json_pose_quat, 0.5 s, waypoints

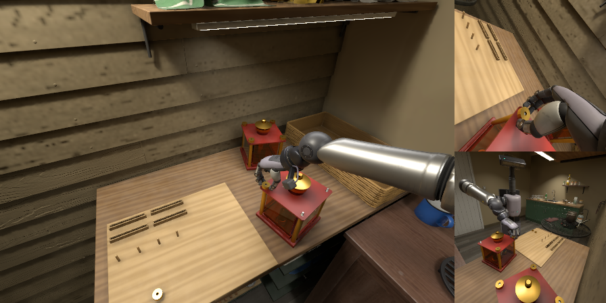R 547 -128 155, 0 0 -100, 73 68 0, 20, tips 12 23 104, 20 56 105, 5 54 106, -8 34 55. Base. Camera 138 -5 593, 79 -2 -61, -2 -100 0
{"arm": {"position": [0.547, -0.128, 0.155], "rotation": [0.001, -0.400, -0.917, 0.000], "gripper": 0.020, "thumb": [0.012, 0.023, 0.104], "index": [0.020, 0.056, 0.105], "middle": [0.005, 0.054, 0.106], "ring": [-0.008, 0.034, 0.055]}, "base": [0.000, 0.000, 0.000]}

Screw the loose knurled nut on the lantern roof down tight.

{"arm": {"position": [0.547, -0.127, 0.155], "rotation": [0.001, -0.401, -0.916, 0.000], "gripper": 0.001, "thumb": [0.014, 0.039, 0.099], "index": [0.019, 0.047, 0.103], "middle": [0.005, 0.045, 0.103], "ring": [-0.008, 0.034, 0.052]}}
